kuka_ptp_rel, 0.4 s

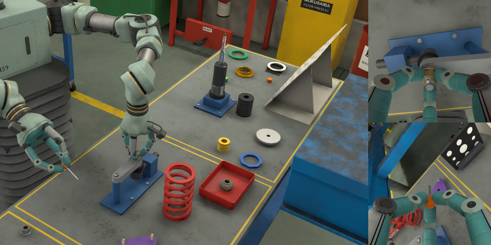R joints 55 35 -39 130 163 117 -3, 592 -180 243, 90 8 -44, -40 -26 -88, 8, tips 0 -11 146, 11 6 146, -11 6 146. L joints 99 15 -101 71 -111 103 -35, 585 73 132, 0 0 -100, 54 -84 0, 14, tips 0 15 146, 13 -8 146, -12 -7 146. Torso joints 253. Base. Camera 1343 -671 995, -51 64 -57, 75 66 7

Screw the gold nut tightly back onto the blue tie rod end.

R: GRIP(0.0)
L: PTP_REL {A1 1.93, A2 -0.78, A3 -3.93, A4 -0.56, A5 4.49, A6 -2.90, A7 -46.36}
L: GRIP(0.0)
L: SET_index({index_x -0.3, index_y 1.1, index_z -0.6})
